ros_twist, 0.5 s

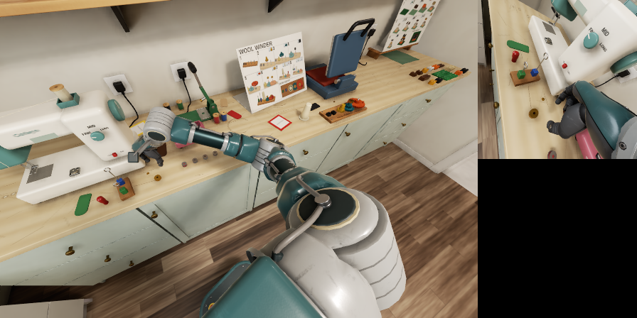R 585 -59 80, 1 0 -100, 88 48 1, 25, tips 15 19 124, 15 74 125, 7 44 74, -10 40 66, -22 40 59. Base. Camera 109 -52 573, 45 -40 -80, -66 -75 0

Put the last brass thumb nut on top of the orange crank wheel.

twist: {linear: {x: -0.025, y: 0.025, z: -0.013}, angular: {x: 0.00, y: 0.00, z: 0.05}}
gripper: {position: 0.025}
thumb: {thumb_x: 0.000, thumb_y: 0.000, thumb_z: 0.000}
index: {index_x: 0.000, index_y: 0.000, index_z: 0.000}
middle: {middle_x: 0.000, middle_y: 0.000, middle_z: 0.000}
ring: {ring_x: 0.000, ring_y: 0.000, ring_z: 0.000}
little: {little_x: 0.000, little_y: 0.000, little_z: 0.000}
cmd_vel: {linear: {x: 0.000, y: 0.000}, angular: {z: 0.000}}
